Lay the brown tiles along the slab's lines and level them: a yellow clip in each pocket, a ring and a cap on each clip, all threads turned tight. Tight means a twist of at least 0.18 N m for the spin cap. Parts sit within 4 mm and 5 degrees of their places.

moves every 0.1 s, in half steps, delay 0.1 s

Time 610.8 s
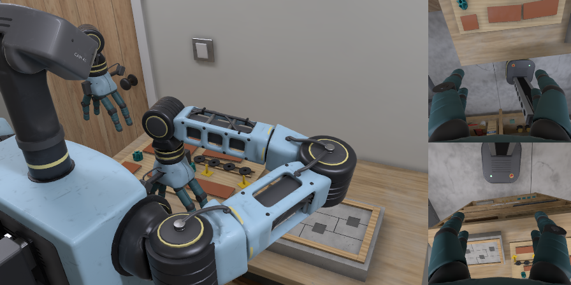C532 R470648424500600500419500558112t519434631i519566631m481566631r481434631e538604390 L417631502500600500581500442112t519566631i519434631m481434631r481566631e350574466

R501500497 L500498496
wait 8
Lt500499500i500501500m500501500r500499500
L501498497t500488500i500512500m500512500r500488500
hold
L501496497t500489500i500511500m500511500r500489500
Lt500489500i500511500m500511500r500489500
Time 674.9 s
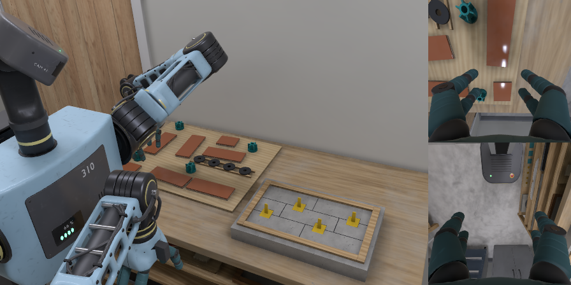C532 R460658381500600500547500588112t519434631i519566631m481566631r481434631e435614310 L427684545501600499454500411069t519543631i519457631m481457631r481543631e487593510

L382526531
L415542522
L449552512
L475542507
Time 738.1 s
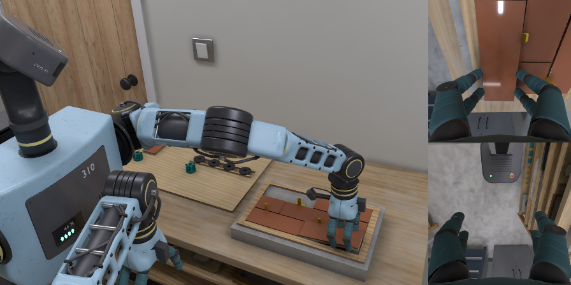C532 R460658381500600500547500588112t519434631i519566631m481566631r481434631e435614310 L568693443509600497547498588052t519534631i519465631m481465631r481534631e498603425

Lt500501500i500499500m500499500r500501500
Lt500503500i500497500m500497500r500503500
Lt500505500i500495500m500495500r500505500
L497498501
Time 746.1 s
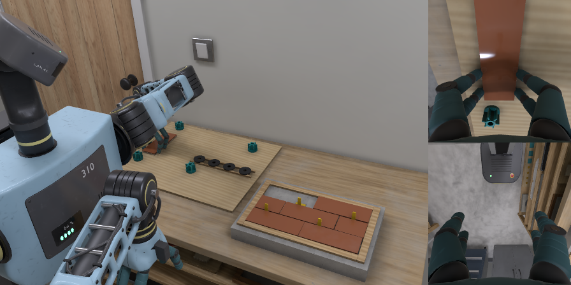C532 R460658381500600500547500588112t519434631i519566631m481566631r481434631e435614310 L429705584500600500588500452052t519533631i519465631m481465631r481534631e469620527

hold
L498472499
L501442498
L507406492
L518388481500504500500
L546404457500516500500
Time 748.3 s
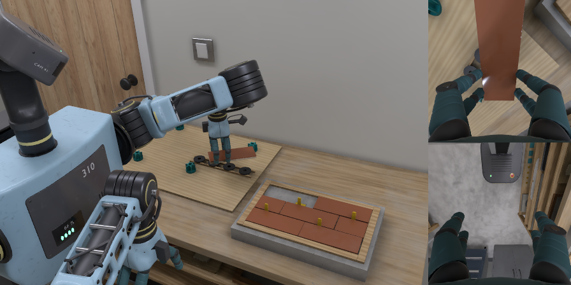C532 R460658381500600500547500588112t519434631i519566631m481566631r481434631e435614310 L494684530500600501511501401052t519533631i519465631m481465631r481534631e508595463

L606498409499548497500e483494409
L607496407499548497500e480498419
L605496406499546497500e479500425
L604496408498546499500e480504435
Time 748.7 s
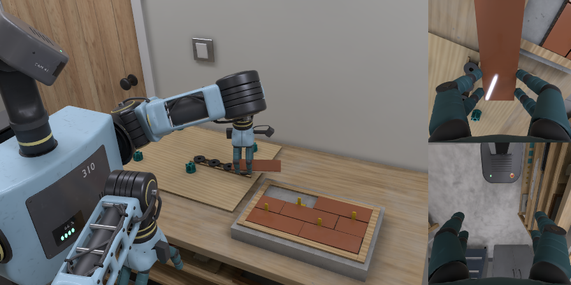C532 R460658381500600500547500588112t519434631i519566631m481566631r481434631e435614310 L510684517500600500487500401052t519533631i519465631m481465631r481534631e506594447

L600498412498544499500e483508446
L583504425498538499500e487510462
L562510446499528497500
L534510469
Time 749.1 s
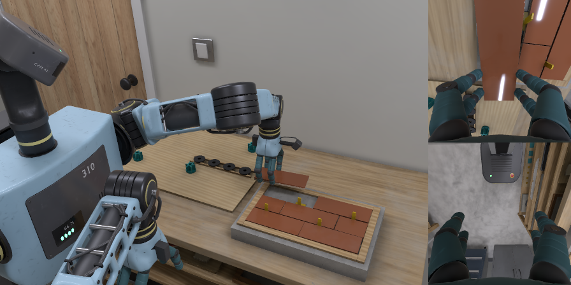C532 R460658381500600500547500588112t519434631i519566631m481566631r481434631e435614310 L530684500500600500459500409052t519533631i519465631m481465631r481534631e503596437

L515504486
hold
hold
hold
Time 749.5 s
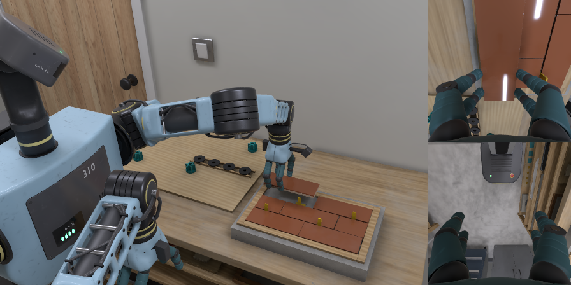C532 R460658381500600500547500588112t519434631i519566631m481566631r481434631e435614310 L535686496501600500453500412052t519533631i519465631m481465631r481534631e503597435

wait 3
L496496500
hold
hold
L497496501
hold
hold
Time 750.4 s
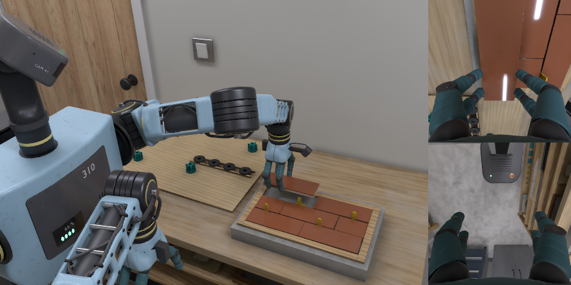C532 R460658381500600500547500588112t519434631i519566631m481566631r481434631e435614310 L534686497501600500453500412052t519533631i519465631m481465631r481534631e503597435

L496510500
L493524500500502500500
L494528499501502505500
L495524497504502514500
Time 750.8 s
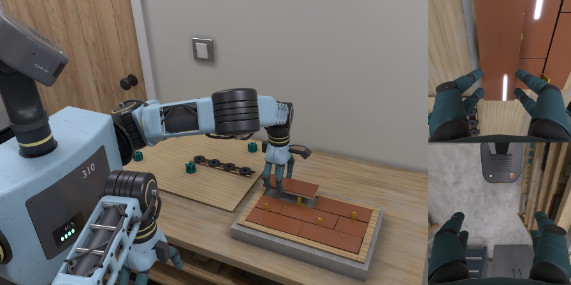C532 R460658381500600500547500588112t519434631i519566631m481566631r481434631e435614310 L534688497500600500453500412052t519533631i519465631m481465631r481534631e503598436

L498516496504500516500
L499512495504500514500
L499510497
L499510497
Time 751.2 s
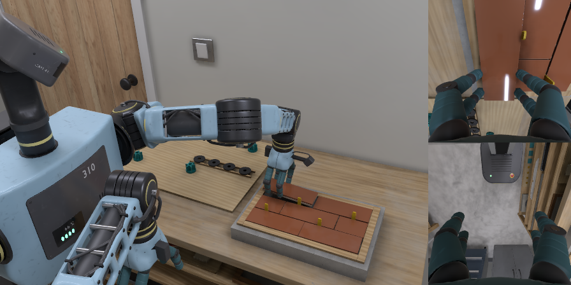C532 R460658381500600500547500588112t519434631i519566631m481566631r481434631e435614310 L534692496492600502453498412052t519533631i519465631m481465631r481534631e504602436

L499508497
L500506496t500488497i500519496m500519496r500483496
Lt500496499i500507499m500507499r500494499
Lt500501500i500499500m500499500r500501500
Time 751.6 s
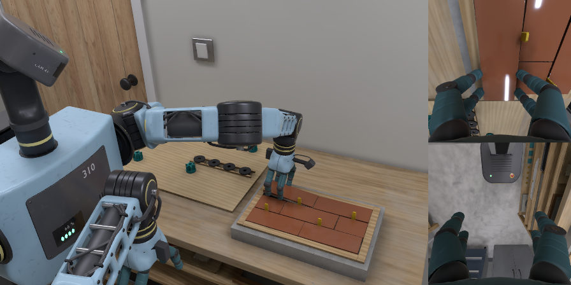C532 R460658381500600500547500588112t519434631i519566631m481566631r481434631e435614310 L534694496491600502452498412052t519534631i519465631m481465631r481534631e505604436

L498498499t500503500i500497500m500497500r500503500
Lt500505500i500495500m500495500r500505500
Lt500504500
Li500498500m500498500
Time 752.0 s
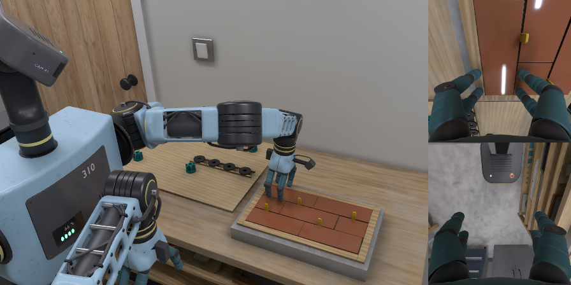C532 R460658381500600500547500588112t519434631i519566631m481566631r481434631e435614310 L535694496491600502452498412060t519538630i519461631m481462631r481537631e505604436

Lm500499500
Lt500501500
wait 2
L497478501
L497460501
L495442501e490468494
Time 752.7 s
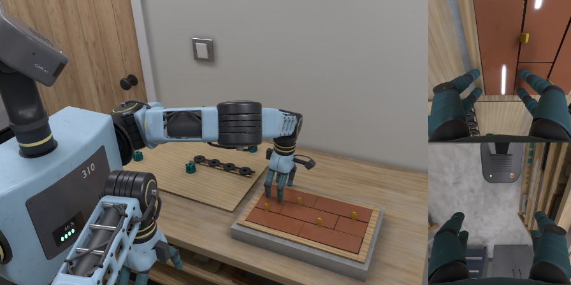C532 R460658381500600500547500588112t519434631i519566631m481566631r481434631e435614310 L535693496491600502452498412064t519540631i519460631m481460631r481539631e505604436

L492440507t500494500i500505500m500505500r500495500e490466497
L478452529502500501500e498474511
L462470557i500505500m500505500r500495500e509486528
L446488584502502504500e519496548
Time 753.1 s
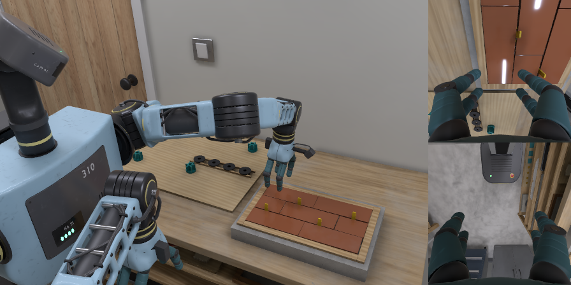C532 R460658381500600500547500588112t519434631i519566631m481566631r481434631e435614310 L534684497492600502452498412057t519536631i519463631m481463631r481537631e503599435

L436498602504502505500t500493500i500511499m500511499r500489499e522498561
L429502611504502505500t500497500i500504500m500504500r500496500e524504570
L428504613504502505500t500492499i500512498m500512498r500488498e523508576
L428502613505502503500t500503500i500497500m500497500r500504500e521512579
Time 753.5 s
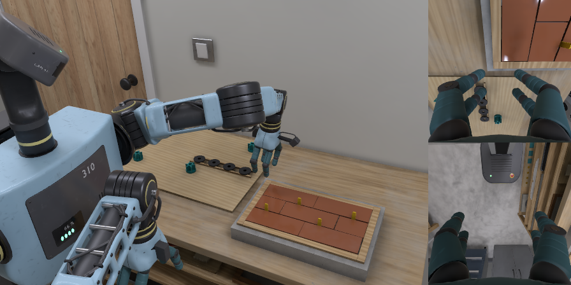C532 R460658381500600500547500588112t519434631i519566631m481566631r481434631e435614310 L524683513490599504452498412044t519530631i519470631m481470631r481529630e507598445

L430506609507502504500r500505501e517514579
L435516601t500505501r500507501
L444532585505502503500
L460544558
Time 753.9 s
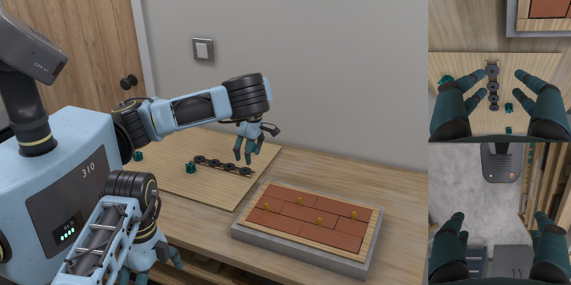C532 R460658381500600500547500588112t519434631i519566631m481566631r481434631e435614310 L513685531488599506451499413048t519532631i519469631m481469631r481532631e510600459

L476550533
L489538512
hold
hold
